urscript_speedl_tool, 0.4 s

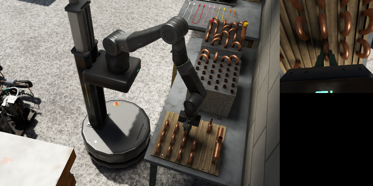R 262 1215 855, 0 100 0, -94 0 34, 14. Base. Camera 1254, 0 73 68, 100 0 0

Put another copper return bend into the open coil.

speedl(in_tool([0.000, 0.001, -0.035, 0.00, 0.00, 0.00]), a=5)
rq_move(255)
set_base([0.000, 0.000, 0.000])
